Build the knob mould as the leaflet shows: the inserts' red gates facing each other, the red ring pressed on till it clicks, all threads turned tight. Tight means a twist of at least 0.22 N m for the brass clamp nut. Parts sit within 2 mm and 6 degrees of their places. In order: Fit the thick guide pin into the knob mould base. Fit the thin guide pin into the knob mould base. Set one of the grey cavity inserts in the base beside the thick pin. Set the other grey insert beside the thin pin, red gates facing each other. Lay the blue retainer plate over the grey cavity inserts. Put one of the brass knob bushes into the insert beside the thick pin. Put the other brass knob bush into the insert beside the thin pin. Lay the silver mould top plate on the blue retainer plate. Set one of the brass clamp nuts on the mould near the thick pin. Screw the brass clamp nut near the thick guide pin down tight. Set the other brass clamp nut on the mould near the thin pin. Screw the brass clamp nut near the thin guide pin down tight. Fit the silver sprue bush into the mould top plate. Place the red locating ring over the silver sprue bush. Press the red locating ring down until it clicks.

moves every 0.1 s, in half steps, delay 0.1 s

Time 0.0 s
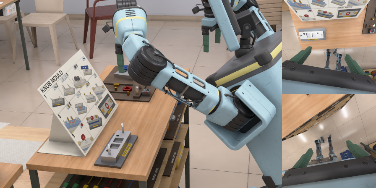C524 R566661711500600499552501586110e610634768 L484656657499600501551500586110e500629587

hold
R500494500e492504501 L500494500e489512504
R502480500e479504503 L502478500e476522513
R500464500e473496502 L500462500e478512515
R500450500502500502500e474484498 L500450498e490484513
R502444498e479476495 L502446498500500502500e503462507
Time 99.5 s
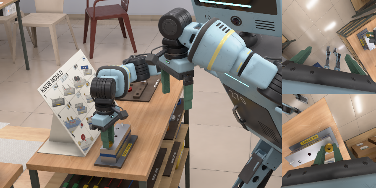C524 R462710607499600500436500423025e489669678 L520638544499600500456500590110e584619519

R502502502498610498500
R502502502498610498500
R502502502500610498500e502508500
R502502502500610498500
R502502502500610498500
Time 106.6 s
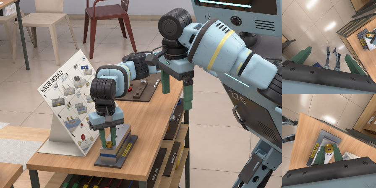C524 R462711607500600500402500479025e488665679 L520638544499600500456500590110e584619519

R501500504500612500500
R501500504500614498500
R503500505500614498500e501506504
R503500505500612498500
R503500505500612498500
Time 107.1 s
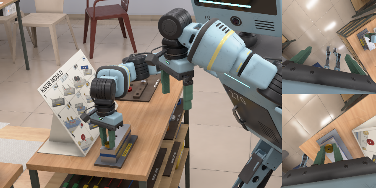C524 R462711607499600500433499574025e489667678 L520638544499600500456500590110e584619519

R505500505500612498500
R506500503498612498500e500506502
R506500503498612498500
R506500503498612498500
R506500501498612498500
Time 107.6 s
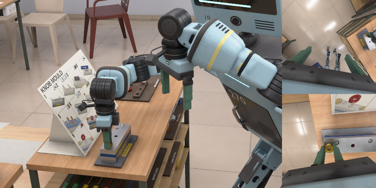C524 R462711607499600500530500595025e489669678 L520638544499600500456500590110e584619519

R506500501498612498500e500508498
R504500501498612498500
R504500501498612498500
R504500499498604500511
R504500499498566500500
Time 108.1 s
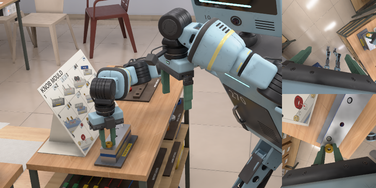C524 R462711607499600501597500524027e490672677 L520638544499600500456500590110e584619519

R502500498
hold
R500500500500492500500
R500500500500454500500e497488504
R500498500500412500500
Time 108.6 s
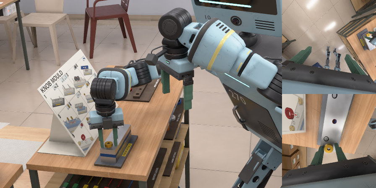C524 R463711607500600500596500527036e489672677 L520638544499600500456500590110e584619519

R500498500500392500500
R500500500500388500500
R500500500500388500500
R500500500500388500500e497486504
R500500500500388500500
